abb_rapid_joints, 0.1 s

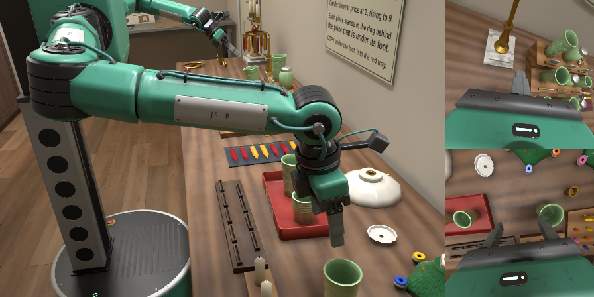R joints 91 85 -100 74 95 -71 -11, 521 -734 895, 17 1 -99, -1 -100 -1, 77. L joints 95 82 -108 125 -123 39 -122, 560 356 944, 66 -25 -70, -9 -96 27, 0. Torso joints 604. Base. Camera 295 -1222 1313, 10 89 -46, 99 -14 -6
T_ROB_R: MoveAbsJ [90.7,84.6,-100.4,73.9,95.1,-71.0,-10.6], vmax, fine, tool0;
T_ROB_R: g_MoveTo 76.7;
T_ROB_L: MoveAbsJ [94.9,82.5,-107.7,125.2,-122.5,38.8,-121.6], vmax, fine, tool0;
T_ROB_L: g_MoveTo 0.0;
Set_torso [603.7];
Set_base [0.0,0.0,0.0];

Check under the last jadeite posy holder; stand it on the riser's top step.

T_ROB_R: MoveAbsJ [91.6,81.7,-102.6,62.0,99.6,-70.8,-20.6], vmax, fine, tool0;
T_ROB_L: MoveAbsJ [95.0,82.5,-107.6,125.2,-122.2,39.0,-121.7], vmax, fine, tool0;
T_ROB_L: g_MoveTo 1.0;
Set_torso [602.5];
Set_base [-0.1,-0.1,0.0];
